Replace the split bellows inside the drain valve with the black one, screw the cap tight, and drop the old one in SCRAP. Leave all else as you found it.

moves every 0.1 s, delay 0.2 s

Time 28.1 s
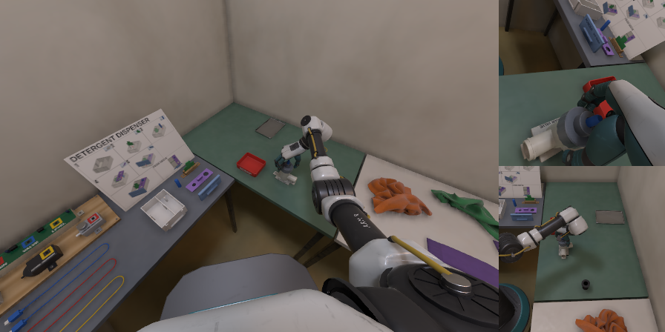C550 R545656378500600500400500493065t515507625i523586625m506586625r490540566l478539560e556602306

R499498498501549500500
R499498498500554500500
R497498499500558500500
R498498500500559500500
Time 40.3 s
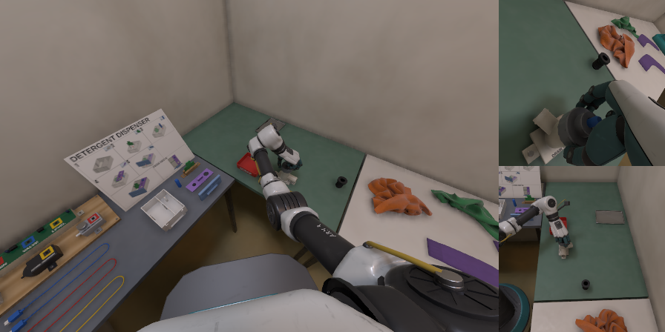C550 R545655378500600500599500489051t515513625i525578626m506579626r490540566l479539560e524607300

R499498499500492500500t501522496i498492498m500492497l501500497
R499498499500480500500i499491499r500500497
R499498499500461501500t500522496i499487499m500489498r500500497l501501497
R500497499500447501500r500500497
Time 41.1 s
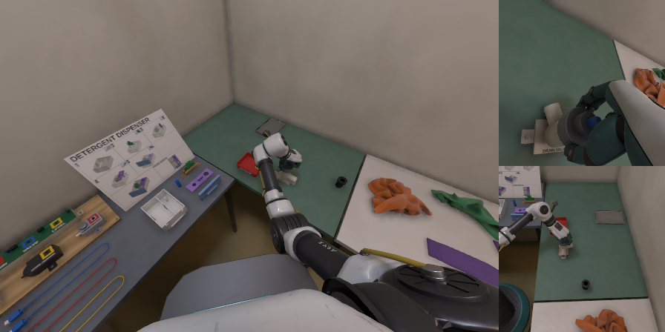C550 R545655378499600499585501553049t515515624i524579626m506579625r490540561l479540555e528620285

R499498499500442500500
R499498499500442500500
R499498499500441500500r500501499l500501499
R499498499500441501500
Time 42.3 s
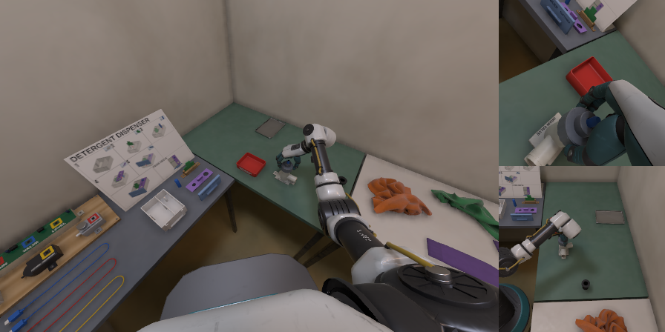C550 R545655378500600500401500512049t515514624i524578625m506578625r490542556l478541551e558606302

Rt500497500i499503500m500503500r500499500
Rt499496500i499505500m500505500
Rt499493500i500507500m500507500r500499502l500499503
Rt499495500i500505500r500499506
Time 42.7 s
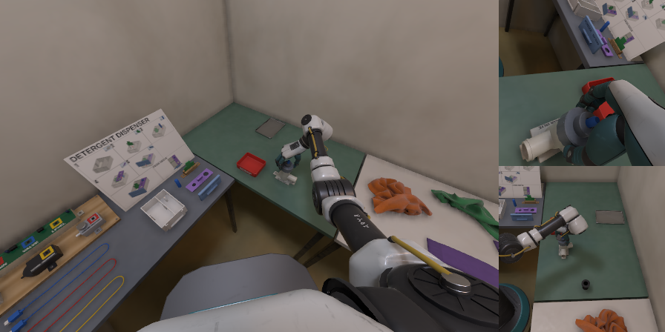C550 R545654378500600500400500492054t516512625i524581625m506580625r490542556l478541551e556602306

Rt500498500m500503500r500499505l501497504
Rl501499505
Rr500500502
Rr500500502
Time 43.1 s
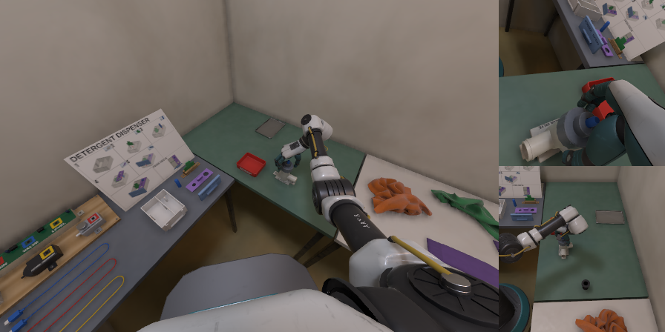C550 R545654378500600500400500492065t515507625i523586625m506586625r490540561l478539555e556602306

Rr500500502l500500502
Rr500500502
Rr500500502
Rr500500502
hold
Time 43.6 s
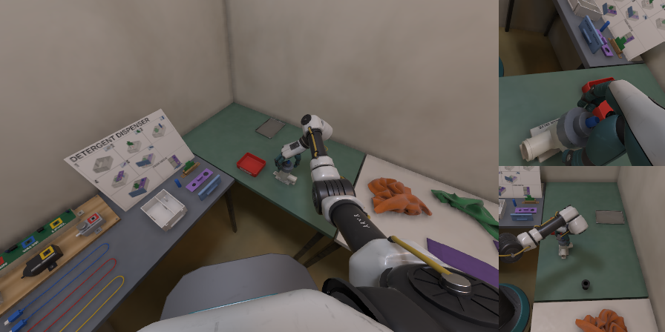C550 R545654378500600500400500492065t515507625i523586625m506586625r490540565l478539559e556602306

R500499499500508500500
R500499499500524500500
R500499498500538500500
R499498497500546500500
R499498498500552500500
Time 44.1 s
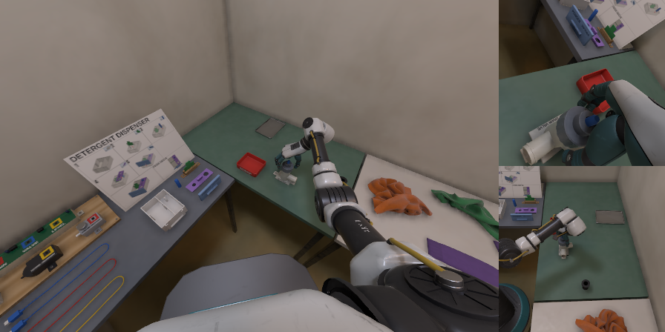C550 R545655378500600500401500513065t515507625i523586625m506586625r490540566l478539560e558605302

R498498499500556500500
R497498499500559500500
R498498500501559500500
R498499500501558499500
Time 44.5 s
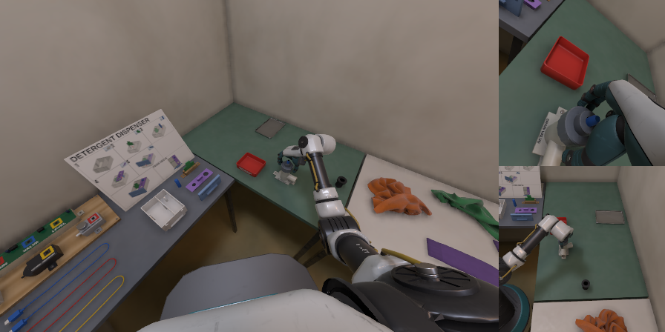C550 R545655378500600499442500582065t515507625i523586625m506586625r490540566l478539560e558622282

R499499500500559499500
R499499499499559499500
R499499499499559499500
R499499500499560499500
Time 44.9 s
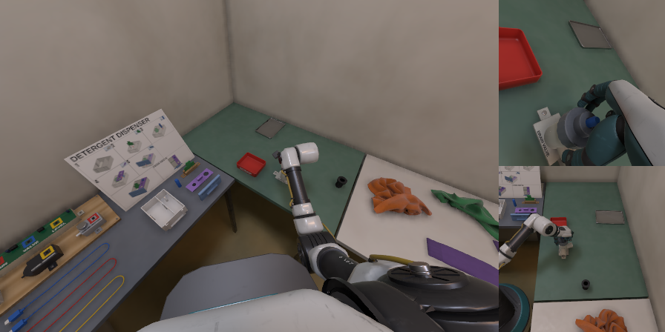C550 R545655378499600500509500600065t515507625i523586625m506586625r490540566l478539560e546626277

R498498500499561499500
R498498500499561499500
R498498499499559499500
R499498499499558499500
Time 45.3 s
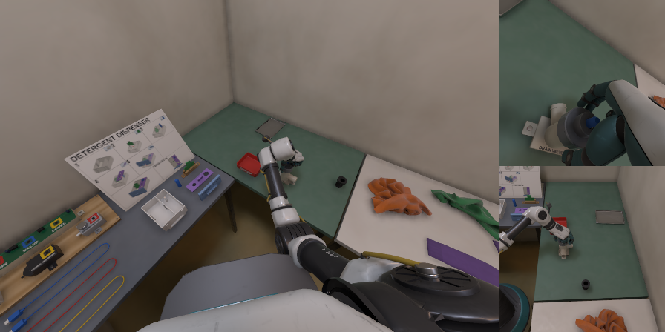C550 R545655378498600500585501552065t515507625i523586625m506586625r490540566l478539560e528620286

R499497499499549499500t500510500i500489500m500489500
R499496499499531499500t500511500i500488500m500488500
R500497498t500510500m500493500
R499498498500501500500t500500499i500499500
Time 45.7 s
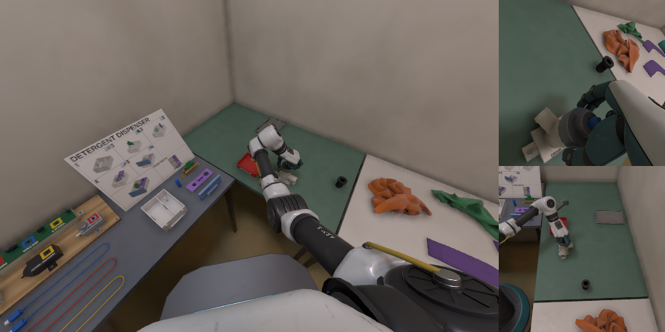C550 R545655378500600500600500493055t515512625i523581626m506581626r490540566l478539560e525610298

R499498498500496500500t501509498i500496499m500495498r500500498l501500499
R498498498500492500500t501518497i499493499m500491497r500500497l501500497
R498498499500481500500t501522497i499490499m500489497
R499498499501463500500t500523496i499488498m500488497r500500497l501500497
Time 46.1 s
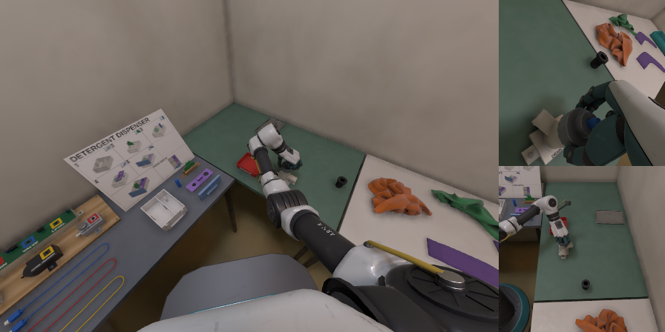C550 R545655378500600500600500491050t516513624i524578625m506579625r490540565l479539559e524607300

R499497499501449500500t500522496m500487497r500500497l501500498
R499497498501442500500l501500498
R500497499500441500500r500500497l500500498
R500497499500440500500
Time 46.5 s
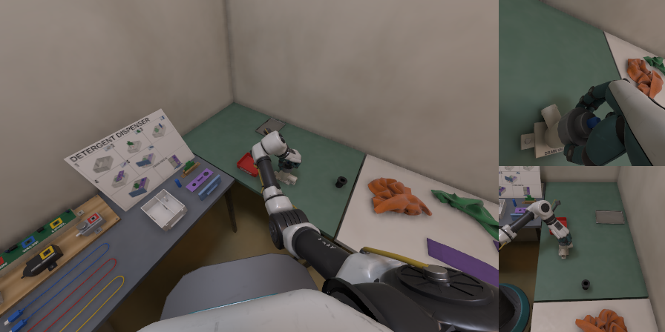C550 R545655378499600500591501542049t516515624i524578625m507579625r490540561l479539556e526617290

R500497499501440500500r500501497l500500498
R500496499501441500500
R500496499501441500500
R500496499500441500500t499522496r500501498l500501499
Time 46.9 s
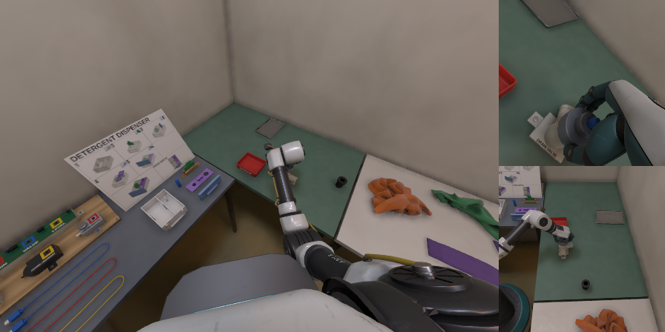C550 R545655378500600500531500595049t517515624i524577625m507578625r490540558l479539553e536625278

R500496499500441501500
R500496499500441501500
R500496499500441501500r499501499l500501499
R500495500500441501500
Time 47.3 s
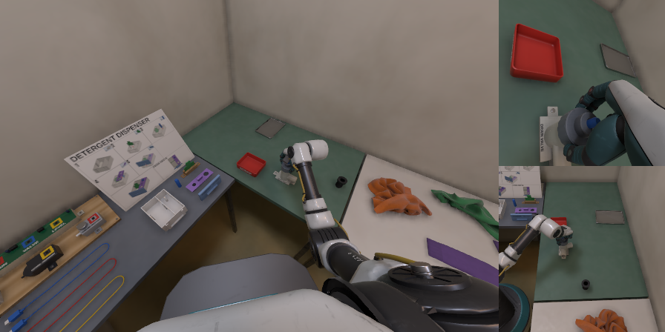C550 R545654378501600500444501583049t516514624i524577625m507578625r490541556l478540552e557622282

R500495500500443501500
R500495500500447501500
R500496500500453501500
R500496500499469501500
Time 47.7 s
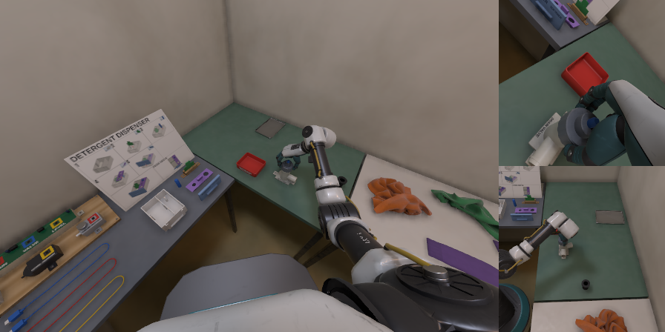C550 R545654378501600500404501528049t516514624i524577625m507578625r490542556l478541551e560613294

R500496499499485500500
R500496499
R500497499500500500500
hold
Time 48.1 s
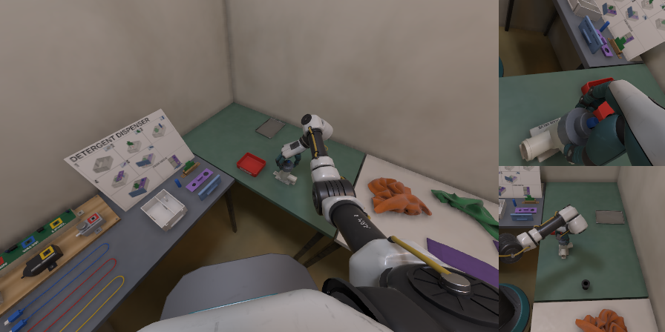C550 R545654378500600500400500491049t516514624i524577625m507578625r490542556l478541551e556602306

hold
R499495499500503500500
R499491499500506500500
R499483499500511500500
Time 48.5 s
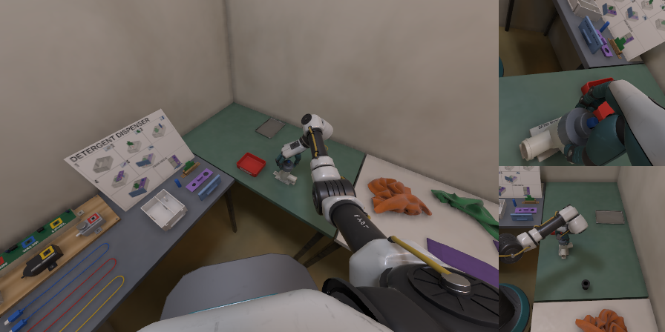C550 R545653378500600500400500493049t516514624i524577625m507578625r490542556l478541551e556602305

R499476499500515500500
R500470498500518500500
R500468498500519500500
R500470498500519500500
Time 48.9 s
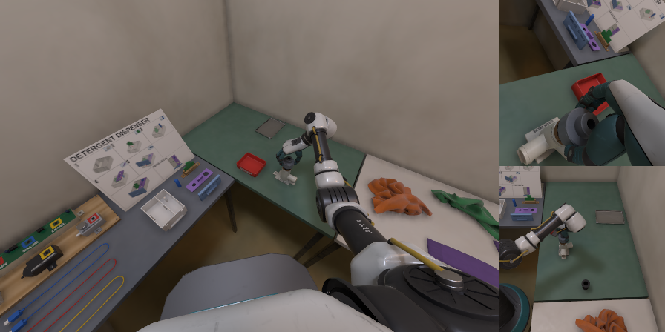C550 R545647378500600500400500508049t515514624i524577625m507578625r490542556l478541551e559605302

R500476500500519500500
R505485505499520500500
R510492510499520500500
R516498515500520500500
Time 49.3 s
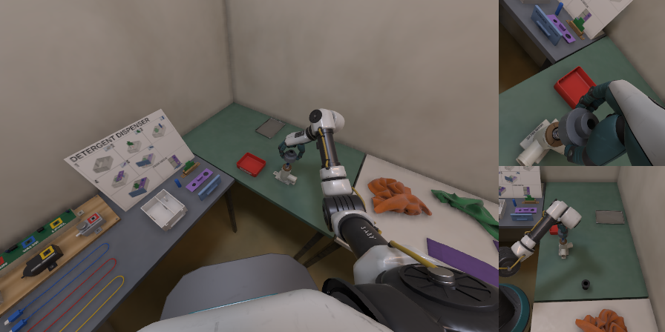C550 R546636379500600500407500538049t515514624i524577625m507578625r490542556l478541551e564609297

R520502518501520500500
R522507520501520500500t502522496r500501500l500501500
R520511519500519500500
R519516518500520500500
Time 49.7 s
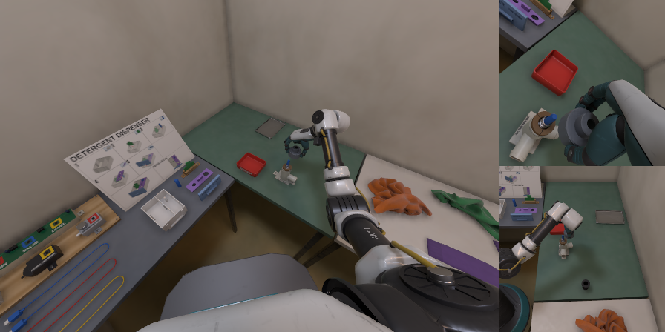C550 R552637385500600500419500559049t515514624i524577625m507578625r490542556l478541551e565609297

R518519517501520499500
R517521516501520499500
R516521516500519499500
R516521516500519500500
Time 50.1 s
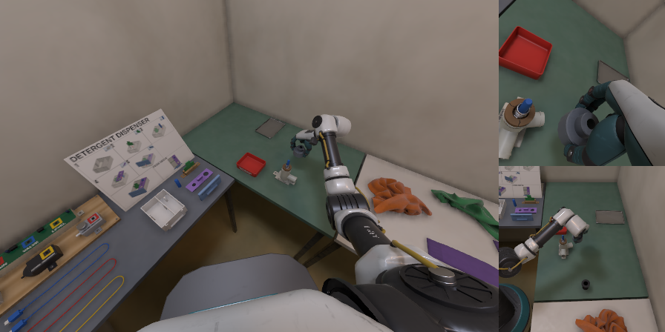C550 R561645394500600500441500581049t516514624i524577625m507578625r490543556l478542551e565608298

R516522515501520500500
R514524513501520499500
R512526512501520499500
R510526511500519499500
